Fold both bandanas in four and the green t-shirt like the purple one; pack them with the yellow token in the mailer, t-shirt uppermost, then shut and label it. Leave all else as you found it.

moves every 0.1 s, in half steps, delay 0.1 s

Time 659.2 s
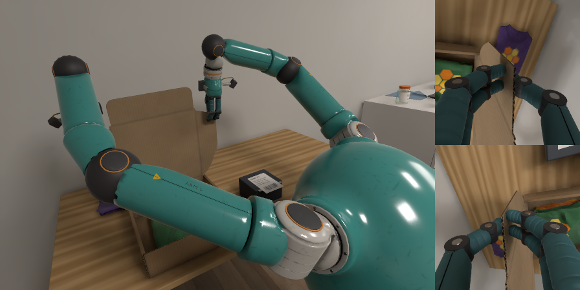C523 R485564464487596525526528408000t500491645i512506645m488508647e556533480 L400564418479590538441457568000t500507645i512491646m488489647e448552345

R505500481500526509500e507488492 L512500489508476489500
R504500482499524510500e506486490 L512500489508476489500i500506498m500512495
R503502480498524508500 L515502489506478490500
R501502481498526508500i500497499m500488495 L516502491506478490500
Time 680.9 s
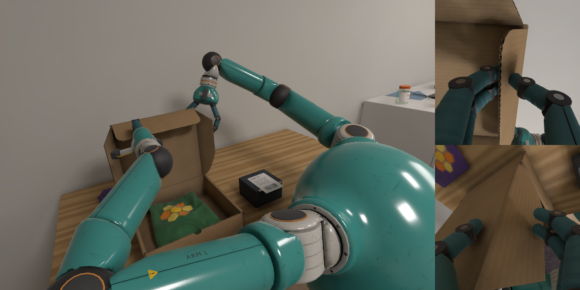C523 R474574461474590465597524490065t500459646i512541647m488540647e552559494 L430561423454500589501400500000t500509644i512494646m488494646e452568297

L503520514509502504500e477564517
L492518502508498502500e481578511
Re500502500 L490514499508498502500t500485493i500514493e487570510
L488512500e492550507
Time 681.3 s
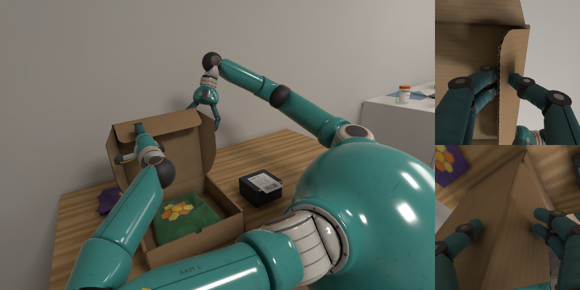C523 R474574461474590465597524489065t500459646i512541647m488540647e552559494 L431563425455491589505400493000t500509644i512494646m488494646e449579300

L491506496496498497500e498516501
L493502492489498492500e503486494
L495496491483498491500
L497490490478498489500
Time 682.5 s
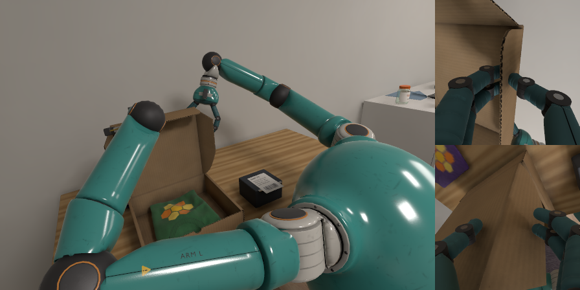C523 R474574461474590465597524490065t500459646i512541647m488540647e552559494 L431553421456535583484406531000t500509644i512494646m488494646e447570307

L497478506477500488500
L497480506481500490500
L497488504488500495500
hold
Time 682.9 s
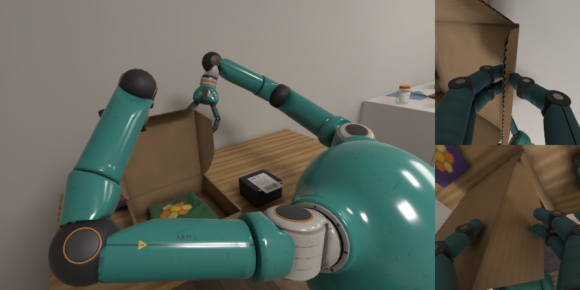C523 R474574461474590465597524490065t500459646i512541647m488540647e552559494 L431549422460551576476414545000t500509644i512494646m488494646e445565318

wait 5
Lt500489495i500511494m500509495
Lt500496499i500504499m500503499
Lt500501500i500499500m500499500
Lt500502500i500498500m500498500
Lt500503500i500497500m500497500
Lt500504500i500496500m500496500
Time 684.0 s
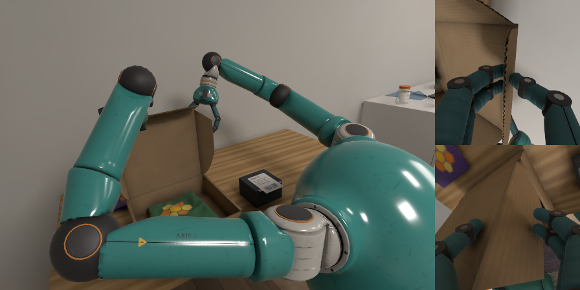C523 R474574461474590465597524490065t500459646i512541647m488540647e552559494 L431549422460551576476414546001t500511645i512492646m488492646e445565320

Lt500514500i500487500m500487500
Lt500516500i500485500m500485500
Lt500510500
hold
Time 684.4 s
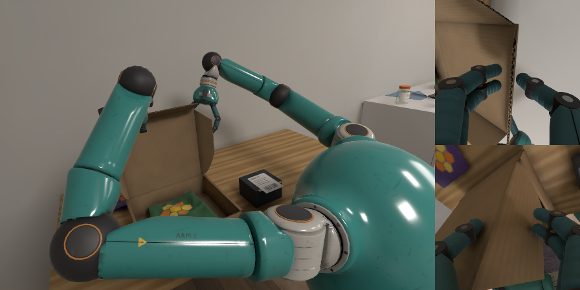C523 R474574461474590465597524489065t500458646i512541647m488540647e552559494 L431549422460551576476414546024t500523645i512482646m488482646e445565320

hold
hold
Li500499500
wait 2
L501498497
L503496496
L503494494
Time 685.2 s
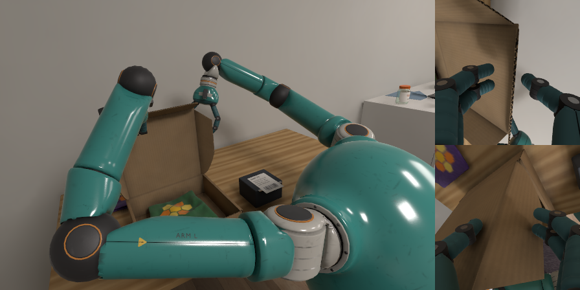C523 R474574461474590465597524489065t500458646i512541647m488540647e552559494 L431549422460551576476414546034t500526645i512475646m488476646e445565319

L506492490
L507488484
L508482482
L509478475
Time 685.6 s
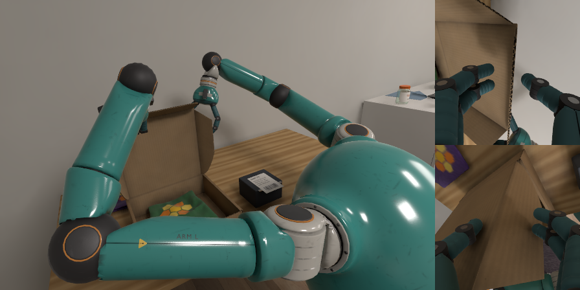C523 R474574461474590465597524489065t500458646i512541647m488540647e552559494 L432547420460551576476414546034t500526645i512475646m488476646e445564318

L510478469
L508482468499500498500
L504486470498500497500
L497494474494502494500
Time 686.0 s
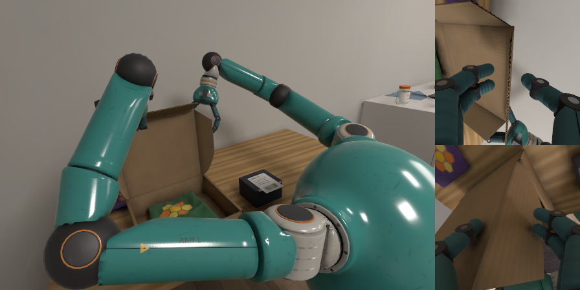C523 R474574461474590465597524490065t500458646i512541647m488540647e552559494 L434543414460552576476414546034t500526645i512475646m488476646e447562315

L495500478492502490500
L490504478491502489500
L487506477490504487500
L485508477490504487500
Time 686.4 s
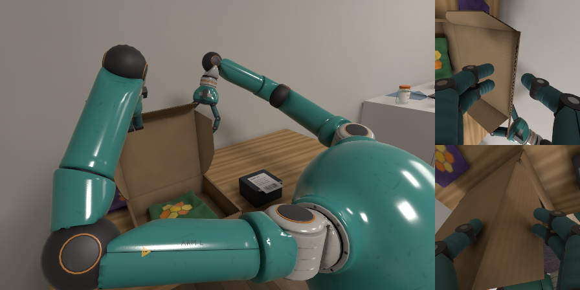C523 R474574461474590465597524489065t500458646i512541647m488540647e552559494 L433543408465557574472418550034t500526645i512475646m488476646e447562313

L481508478491504489500
L480510481491502489500
L479510482491502489500
L478512485491504489500
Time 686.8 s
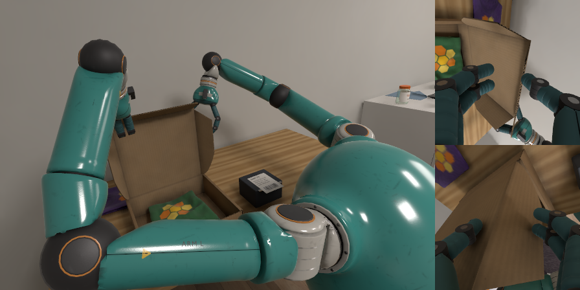C523 R474574461474590465597524489065t500458646i512541647m488540647e552559494 L429544404472565571466424556034t500526645i512475646m488476646e447562312

L476512486491504489500
L477512488493504488500
L475512489493502488500
L474514487491502489500
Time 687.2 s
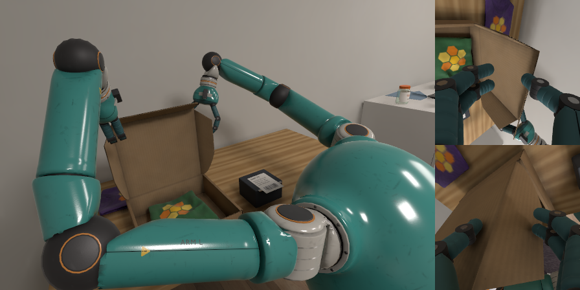C523 R474574461474590465597524489065t500458646i512541647m488540647e552559494 L425547400480571568461431561034t500526645i512475646m488476646e447562314

L473514488491504489500
L473516488493504488500
L473518488493504488500
L472520486493504488500
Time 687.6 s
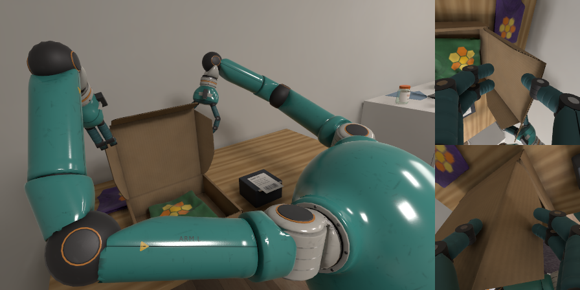C523 R474574461474590465597524489065t500458646i512541647m488540647e552559494 L419550398489576564457438566034t500526645i512475646m488476646e446562316

L473520488491504489500
L474522487491504489500
L475522489493504488500
L476524490493504488500
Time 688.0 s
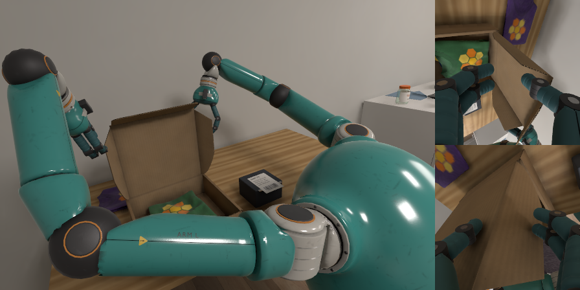C523 R474574461474590465597524489065t500458646i512541647m488540647e552559494 L414555395498580560454446571034t500526645i512475646m488476646e445563320

L477526492493504488500
L476528495495502487500
L478530498496502489500
L479528500497504490500
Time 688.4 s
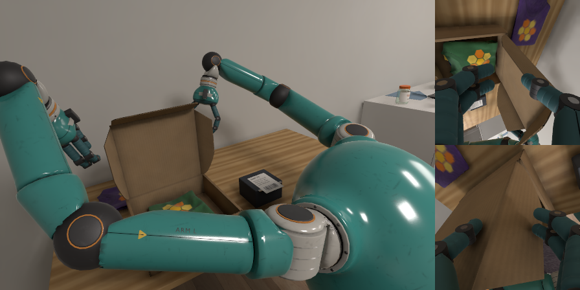C523 R474574461474590465597524489065t500458646i512541647m488540647e552559494 L409560393508582556451454574034t500526645i512475646m488476646e444564323

L482524501497502490500
L488520502496502493500
L490516503498502497500
L494512501499502498500
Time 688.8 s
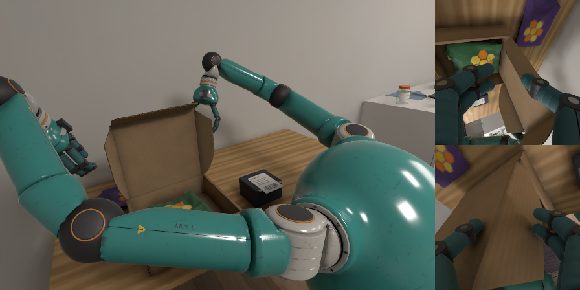C523 R474574461474590465597524489065t500458646i512541647m488540647e552559494 L405566393515583554450459576034t500526645i512475646m488476646e443565327

L496508500499500498500
hold
hold
hold
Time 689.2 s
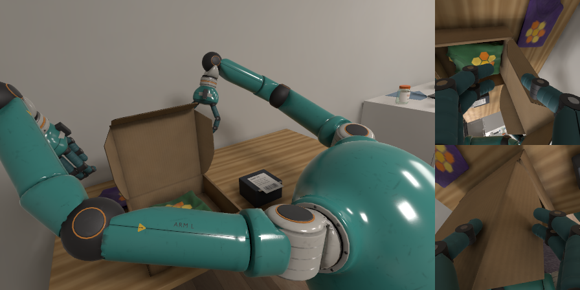C523 R474574461474590465597524489065t500458646i512541647m488540647e552559494 L404568393516583554450460577034t500526645i512475646m488476646e443565328

R499504498500498500500 L502502503
R498506497503496501500 L504504507
R500506491 L505506509501500497500
R504504486501498502500 L508508510
R507504484500498504500 L509510511501500497500
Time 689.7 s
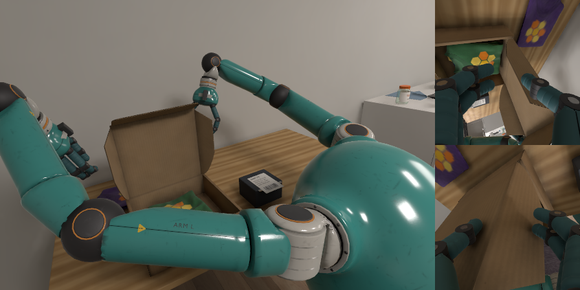C523 R474575460474590466597524491065t500458646i512541647m488540647e552559494 L405568394517583554449460577034t500526645i512475646m488476646e443566328

R510504485 L507508512
R511504483501498502500t500499500 L508510514501500497500
R510504481 L510510513
R509506479501498502500 L510510513501500497500
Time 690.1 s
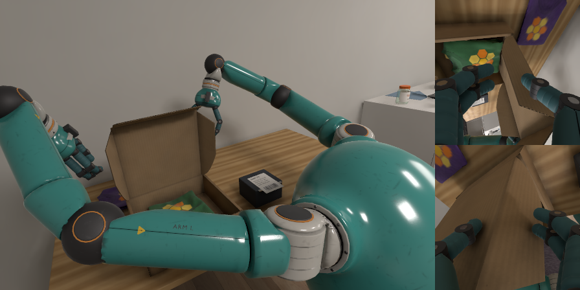C523 R476576457472590466596527493065t500458646i512541647m488540647e554560495 L407570397518582554449461576034t500526645i512475646m488476646e442567328

R511508478 L511510515
R511508478 L510512517501500497500
R506508478t500501500 L509512516
R503508477 L511512515503500496500
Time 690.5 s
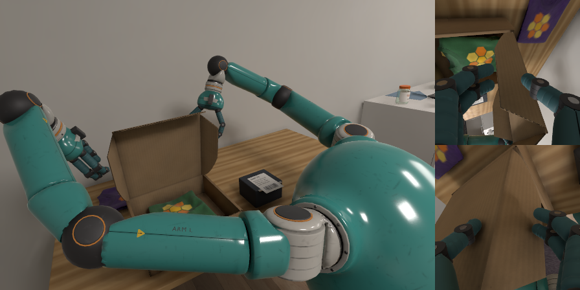C523 R478577452472590466596528493066t500457646i512541647m488540647e555561496 L409573400519582554448462576034t500526645i512475646m488476646e442569328

R504508475499502498500 L511514517
R503510473499504498500e498496497 L511514517501500497500
R502512474497504499500e501496497 L511514517501502497500e499506498
R503510476 L514514504
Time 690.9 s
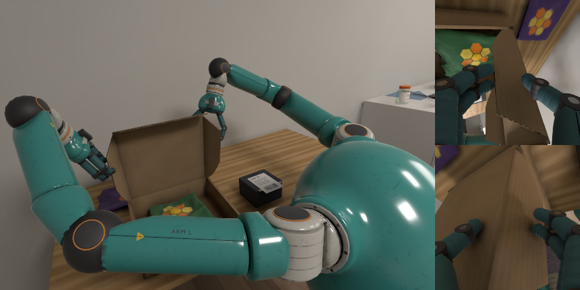C523 R479579447472590466596527492066t500458645i512541647m488541647e554561496 L411575404521581555447462576034t500526645i512475646m488475646e442571328

R503508477497502499500t500501500 L517512490
R503512477498504501500 L518516483499500498500
R501514477 L518518483
R502514478499502503500 L517520486
